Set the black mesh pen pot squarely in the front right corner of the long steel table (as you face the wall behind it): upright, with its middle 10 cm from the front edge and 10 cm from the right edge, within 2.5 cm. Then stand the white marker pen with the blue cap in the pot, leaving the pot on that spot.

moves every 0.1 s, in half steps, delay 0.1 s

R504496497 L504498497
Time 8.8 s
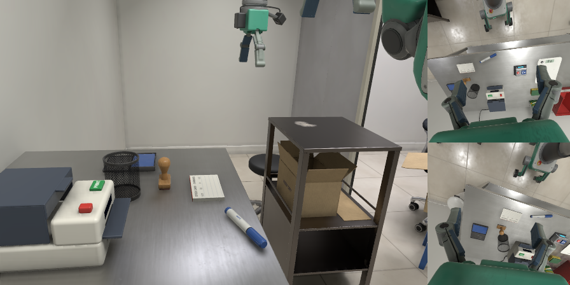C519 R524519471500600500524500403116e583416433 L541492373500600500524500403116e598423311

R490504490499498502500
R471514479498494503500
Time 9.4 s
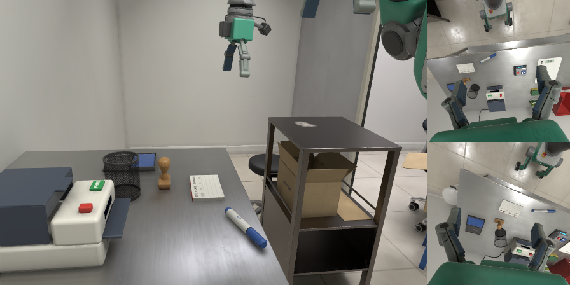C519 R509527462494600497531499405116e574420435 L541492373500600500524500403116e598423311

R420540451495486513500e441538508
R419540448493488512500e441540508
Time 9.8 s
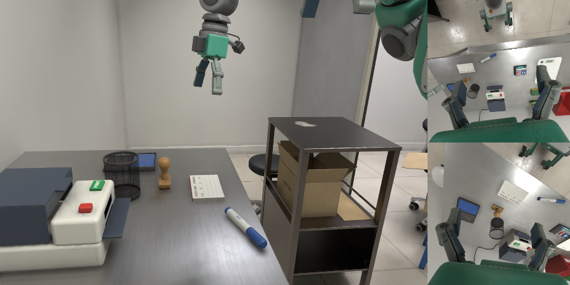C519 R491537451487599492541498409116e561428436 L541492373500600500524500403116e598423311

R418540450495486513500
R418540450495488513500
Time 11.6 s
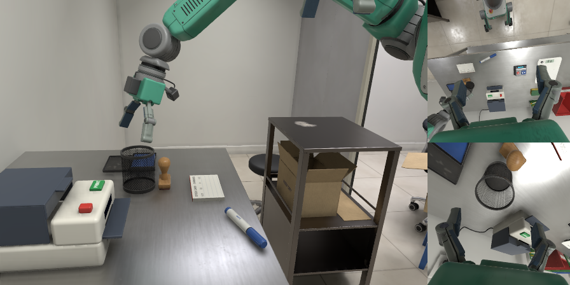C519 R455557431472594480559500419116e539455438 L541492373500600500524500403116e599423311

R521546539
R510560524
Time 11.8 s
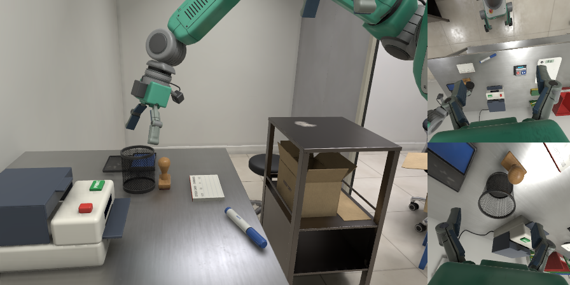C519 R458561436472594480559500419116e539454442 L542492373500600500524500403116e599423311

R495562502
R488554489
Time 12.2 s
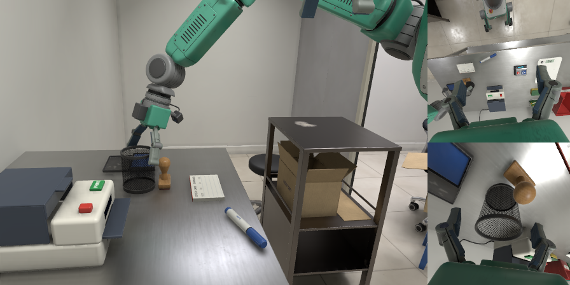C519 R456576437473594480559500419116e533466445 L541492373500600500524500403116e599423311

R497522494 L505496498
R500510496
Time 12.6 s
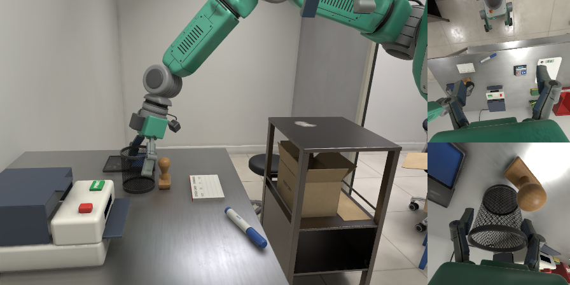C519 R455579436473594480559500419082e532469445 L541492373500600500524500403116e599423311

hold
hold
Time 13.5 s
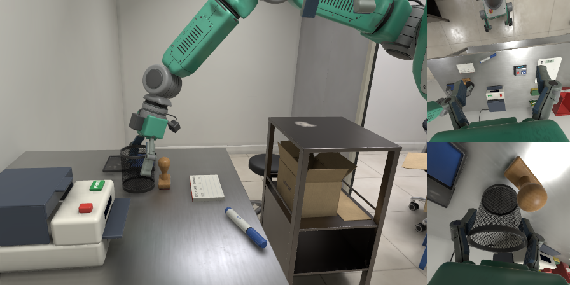C519 R455579436473594479559499419082e532469445 L541492373500600500524500403116e599423311

hold
hold
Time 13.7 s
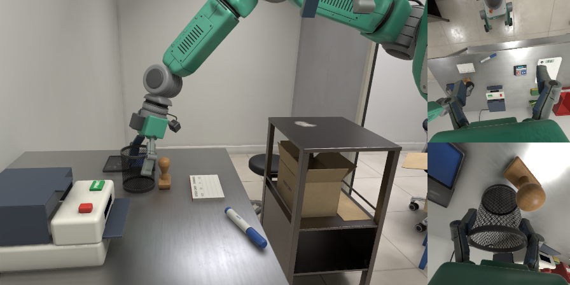C519 R455579436473594480559499419082e532469445 L541492373500600500524500403116e599423311

hold
R502470505501496503500e502492497
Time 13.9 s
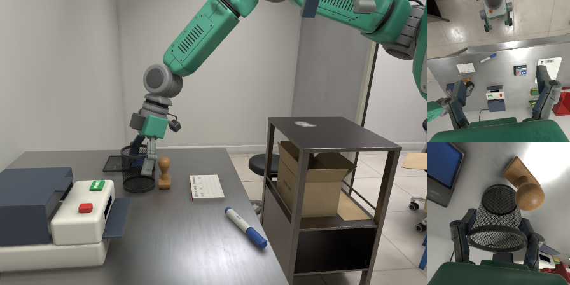C519 R455579436473594480559499419082e532469445 L541492373500600500524500403116e599423311

R497446517501492503500
R490444547500488500500
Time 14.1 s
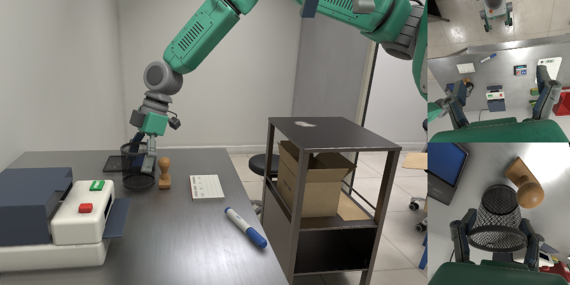C519 R454574437472594479561500421082e534465446 L541492373500600500524500403116e599423311

R486462579501484498500
R494480597500482500500
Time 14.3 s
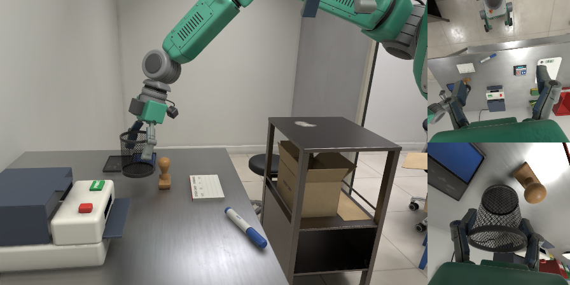C519 R453570445474594478566500425082e533465452 L542492373500600500524500403116e599423311

R511492603500482500500
R538496597499480502500
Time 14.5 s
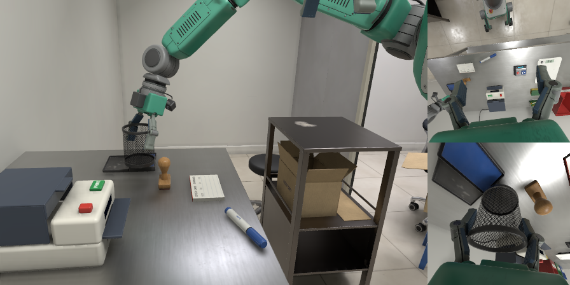C519 R452569454475594476570500428082e533465456 L541492373500600500524500403116e599423311

R562494585500476500500e515482575
R580492570502474501500e519474568
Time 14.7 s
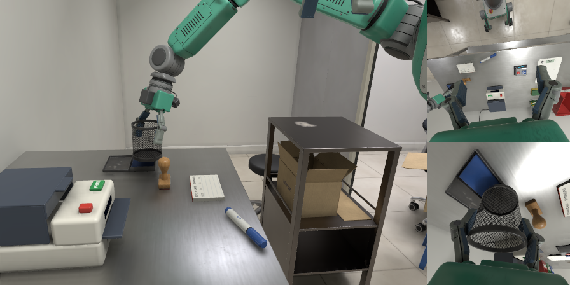C519 R459569467478594473577500436082e535462470 L541492374500600500524500403116e599423311

R584494558502474501500e526472565
R584494547500478500500e526476560
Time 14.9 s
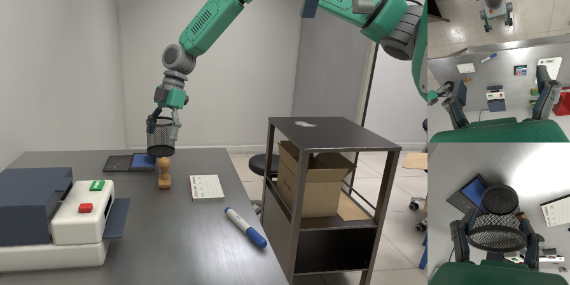C519 R468569474480594471583501444082e539457478 L541492373500600500524500403116e599423311

R579496539501480498500
R569500532501480498500
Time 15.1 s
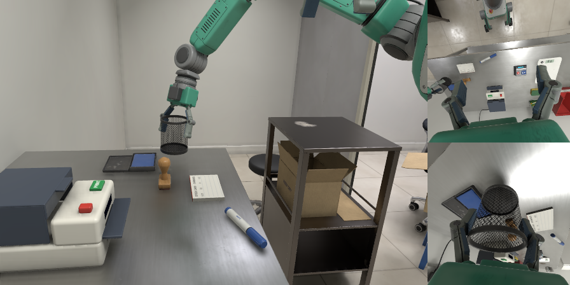C519 R474569477481594470586501449082e540455481 L542492373500600500524500403116e599423310

R561506527501482498500
R550516521500488500500
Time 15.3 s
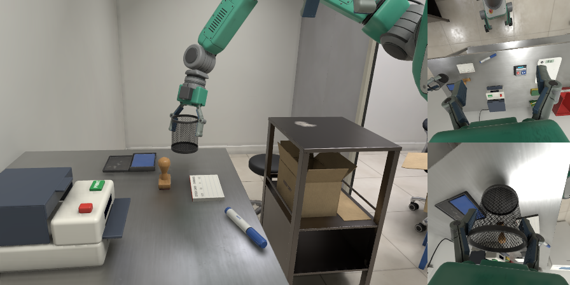C519 R483570482485594469590500457082e545453488 L542492373500600500524500403116e599423310

R539524517500494500500
R528528511
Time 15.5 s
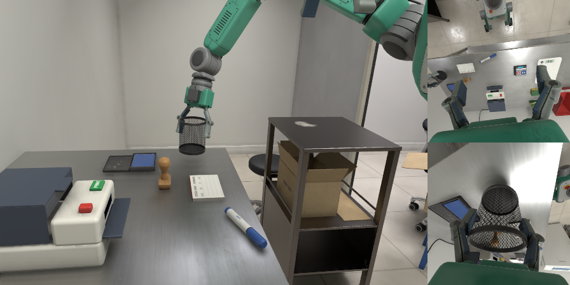C519 R487573484485594468591500459082e546454492 L542492373500600500524500403116e599423310

R519526506500498500500
R512520502
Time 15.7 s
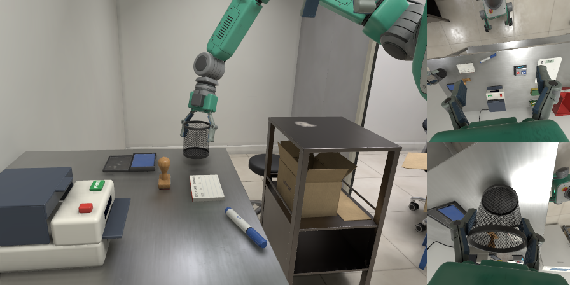C519 R489577485486594468591500460082e546456494 L541492373500600500524500403116e599423310

R508512502500498500500
R506504501
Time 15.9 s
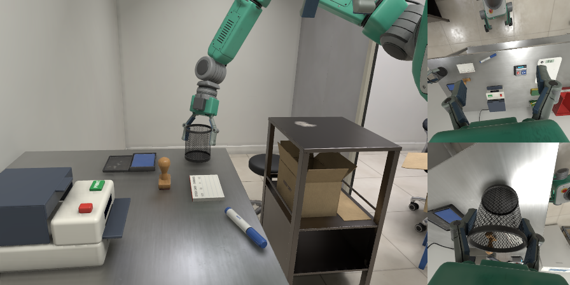C519 R489579485486594468592500460082e545457495 L541492373500600500524500403116e599423310

hold
R504496497502500501500
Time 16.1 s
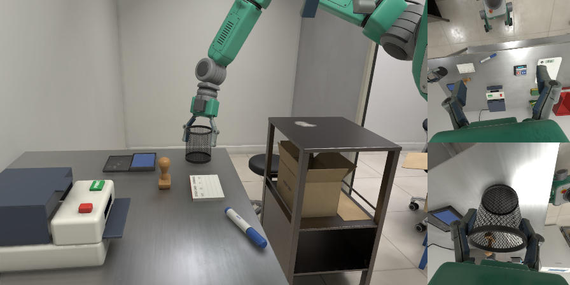C519 R490579485486594468592500460082e545457495 L541492373500600500524500403116e599423310

hold
hold
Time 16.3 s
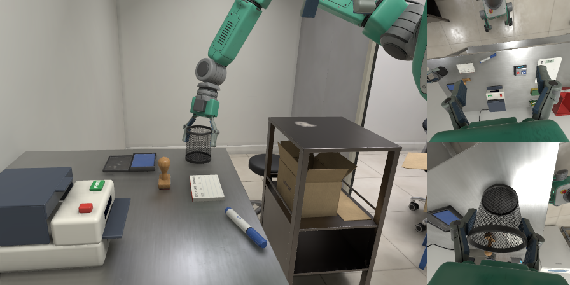C519 R490579485486594469592501460082e545457495 L541492373500600500524500403116e599423310

R501496498500500500529
hold
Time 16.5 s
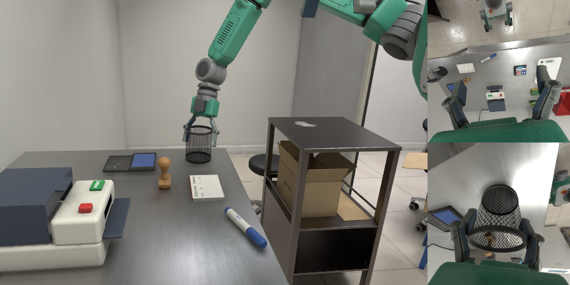C519 R490579485486594469592500460082e545457495 L541492373500600500524500403116e599423310

hold
hold
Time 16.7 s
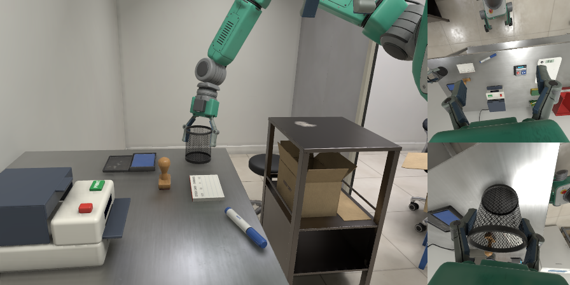C519 R489579485486594469592500461082e545457495 L541492373500600500524500403116e599423310

hold
hold
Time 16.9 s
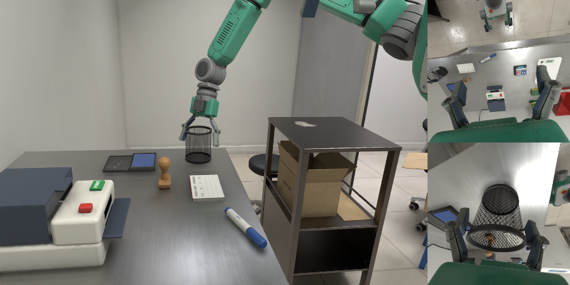C519 R489579485486594469592500460113e545457495 L541492373500600500524500403116e599423310

hold
hold
R508470507
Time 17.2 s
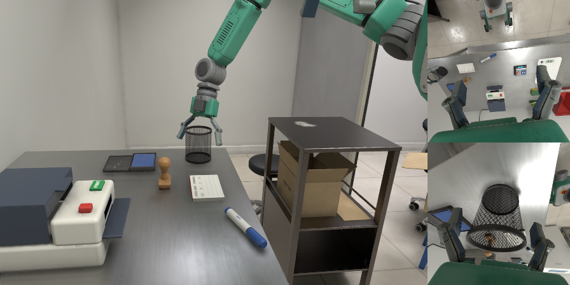C519 R489579485486594469592500460113e545457495 L541492373500600500524500403116e599423310

R512444516
R517418514e527448492
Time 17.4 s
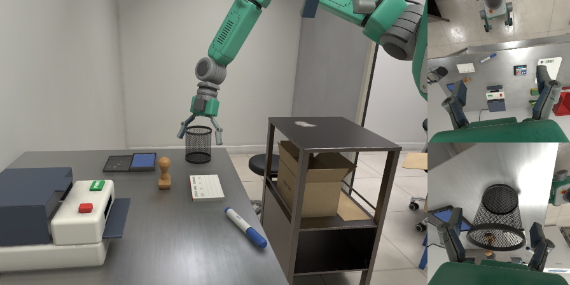C519 R490575486486594469592501460113e548453495 L541492373500600500524500403116e599423310

R522410505500498500500e529442484
R522430478498488499500e521458482
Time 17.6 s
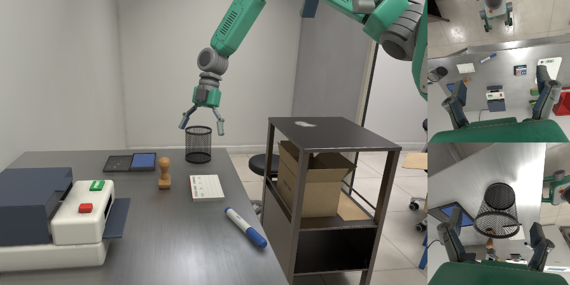C519 R492567488486594468592501460113e552445494 L541492373500600500524500403116e599423310

R522464448498476499500e505482480
R520492419498470499500
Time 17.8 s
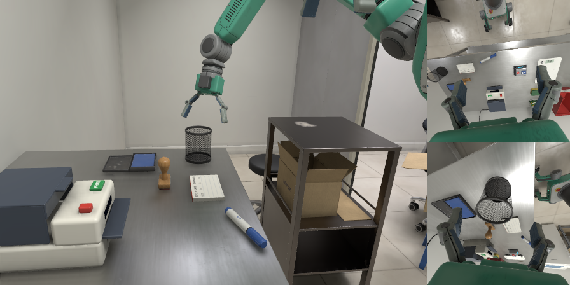C519 R494561485488594467594500466113e553442492 L542492373500600500524500403116e599423310

R521506402496466500460
R523514394496466500460
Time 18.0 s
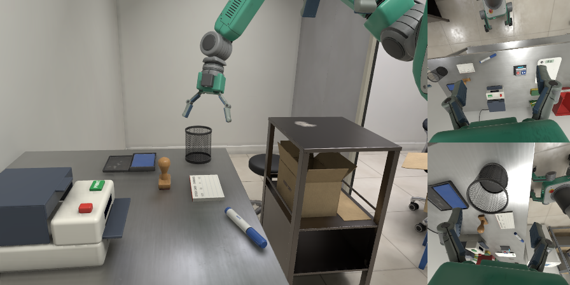C519 R495560478491593466597500474113e553442490 L542492373500600500524500403116e599423310

R525514393497466498460
R524512392497466501500e472514452
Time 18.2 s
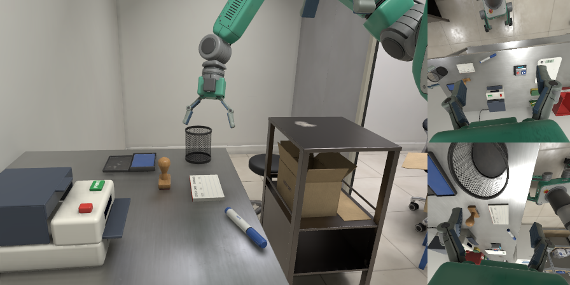C519 R498563464497593463600499490113e550443485 L541492373500600500524500403116e599423311

R523512394496468500500e472516452
R523512394496468500460e472520452
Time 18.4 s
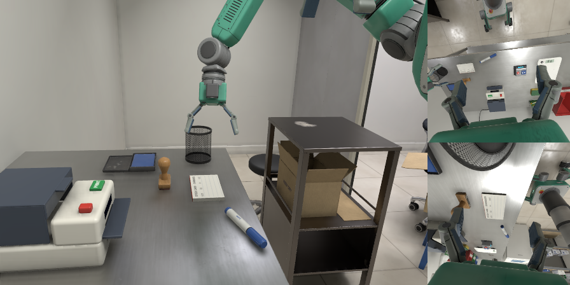C519 R501565452502592462600499503092e547444479 L541492373500600500524500403116e599423311

R524512396496468500473e472522452
R523512398496468500500
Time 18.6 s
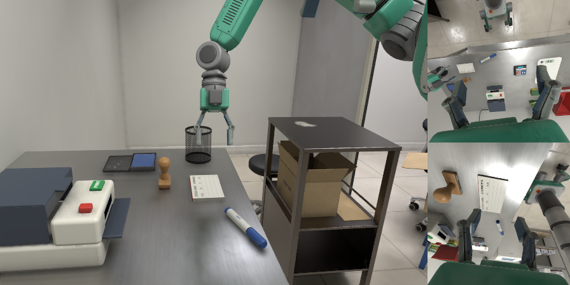C519 R503566441507592461599499515059e544446473 L541492373500600500524500403116e599423311

R521512404497470501500
R520510415497474501500
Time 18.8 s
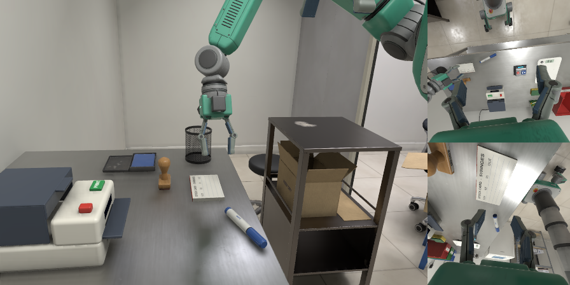C519 R505568430512591461596499527051e542447468 L541492373500600500524500403116e599423311

R516508426497476501500
R513506441497480501500
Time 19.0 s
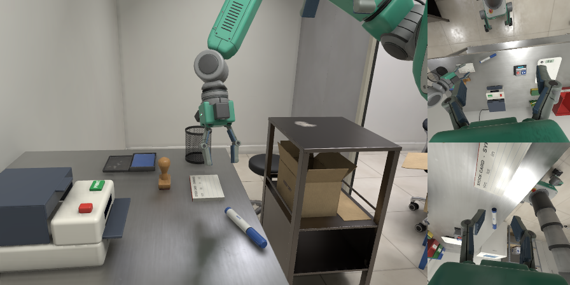C519 R507570421515591462593499536052e540449463 L541492373500600500524500403116e599423311

R511504451497486501500
R511502465498490499500
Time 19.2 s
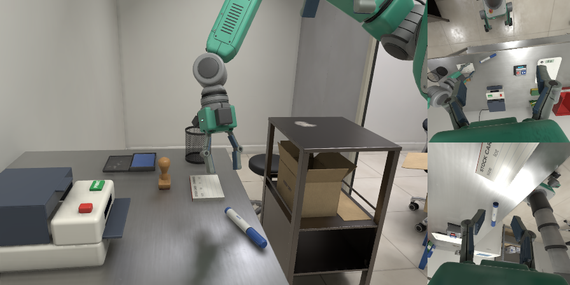C519 R508570416518591463591500542051e540450461 L541492373500600500524500403116e599423311

R509500475498492499500e494510478
R505498487
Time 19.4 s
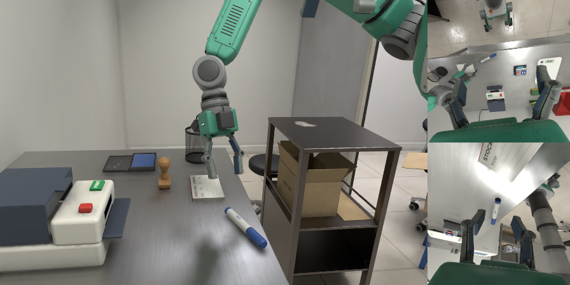C519 R509571412520591463589499546051e539451457 L541492373500600500524500403116e599423311

hold
hold
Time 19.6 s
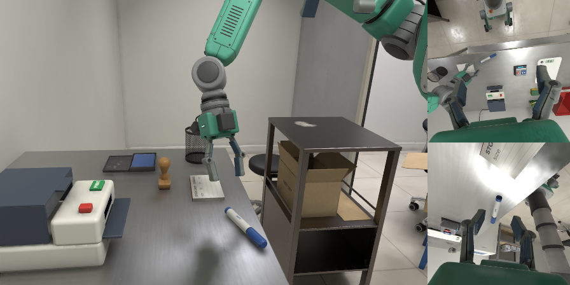C519 R509571411520590463588500547051e539451457 L541492373500600500524500403116e599423311

hold
R503496499
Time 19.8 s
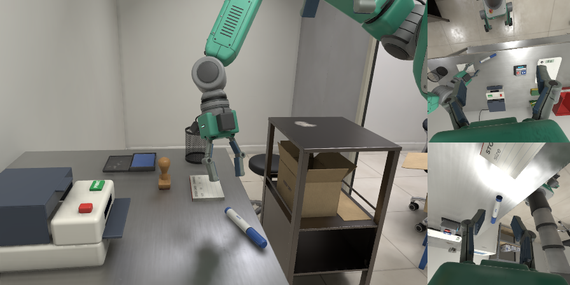C519 R509571411520590462588500547051e539451457 L541492373500600500524500403116e598423311

R504508493
R506530485
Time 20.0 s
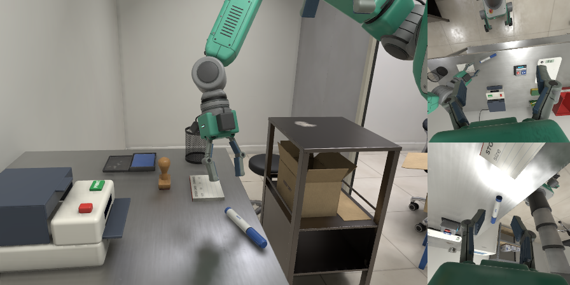C519 R509571411520590462588500547051e539452457 L541492373500600500524500403116e599423311

R508546482
R507552479
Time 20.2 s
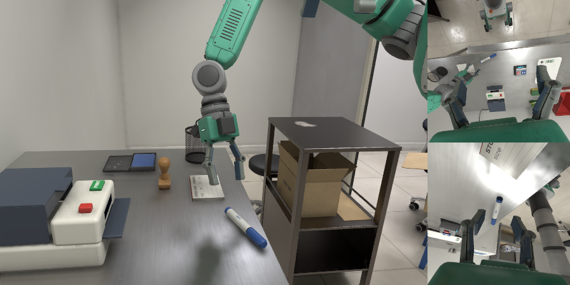C519 R510576409520590462588500547051e536456455 L542492373500600500524500403116e599423311

R507550479501502503500
R508542482
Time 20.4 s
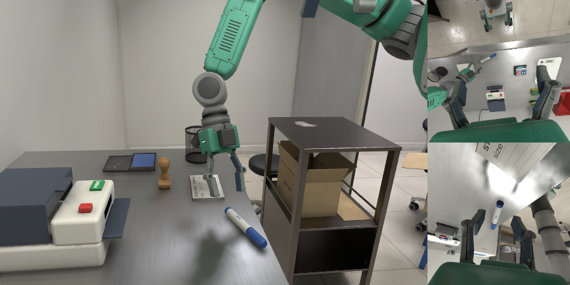C519 R510582407520590463588500547051e534461454 L541492373500600500524500403116e599423311

R508530486499500502460
R506520490500500500460
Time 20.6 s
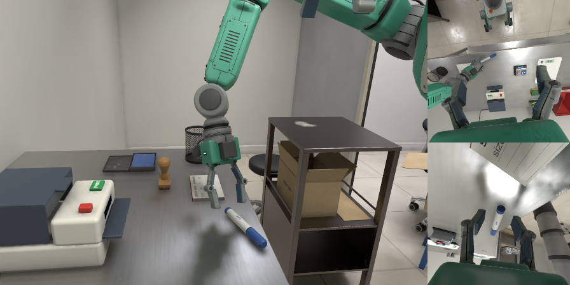C519 R511587405519591463589500546051e533464453 L541492373500600500524500403116e599423311

R504512493500500500460
hold
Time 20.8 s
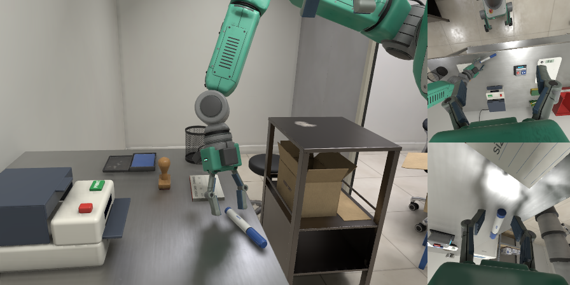C519 R511589404520591463589500546051e533466452 L541492373500600500524500403116e599423311

hold
R503496499502500501466
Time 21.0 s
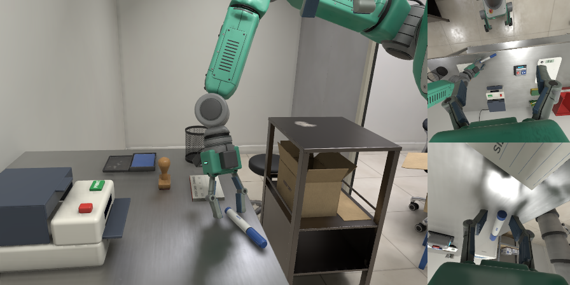C519 R511589404520591462588500547021e533466452 L541492373500600500524500403116e599423311

hold
hold
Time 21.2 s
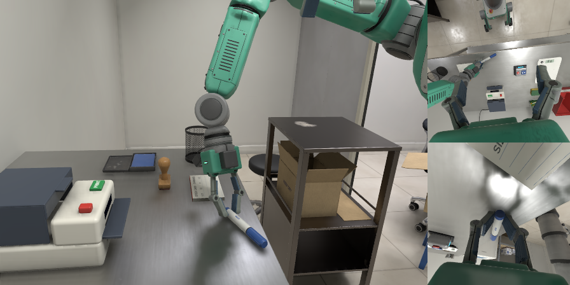C519 R511589404519591463588500547017e533466452 L541492373500600500524500403116e599423311

hold
hold
R501470503503504499500
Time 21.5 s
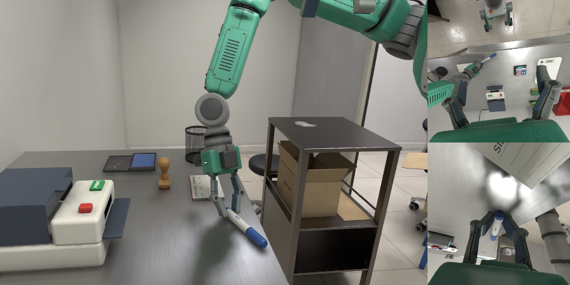C519 R511589404520591463588500547017e533466452 L541492373500600500524500403116e598423311

R501440507507506499500
R499416513511506501500e534428476
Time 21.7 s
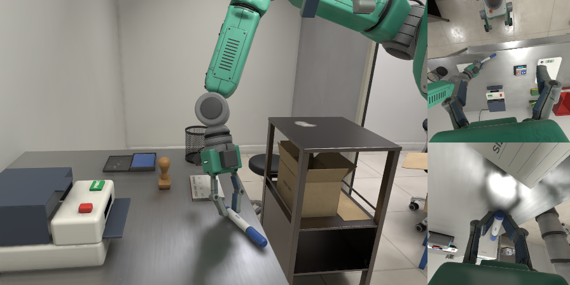C519 R511586405519591464589499545017e535460451 L541492373500600500524500403116e598423311

R501406523513508501500e541422475
R496400537513508498500e545424486
